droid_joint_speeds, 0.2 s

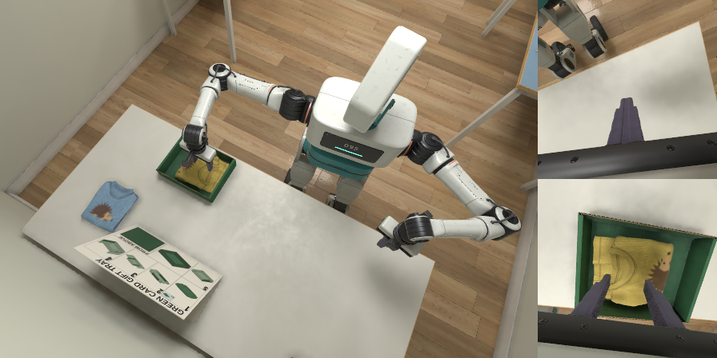R joints 119 101 -109 113 -96 102 18, 305 -528 96, -1 -9 -100, -12 -99 9, 64. L joints 99 53 -78 117 -76 105 -136, 381 222 182, 0 0 -100, 37 93 0, 0. Torso joints 281. Base. Camera 679 -119 1196, -35 -11 -93, -36 93 3

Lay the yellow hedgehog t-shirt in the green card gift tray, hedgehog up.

[-0.03, 0.02, -0.03, -0.01, 0.02, -0.06, -0.01, 0.50, 0.00, 0.00, 0.00, 0.00, 0.00, 0.00, 0.00, 1.00, 0.000, 0.000, 0.000, 0.00]
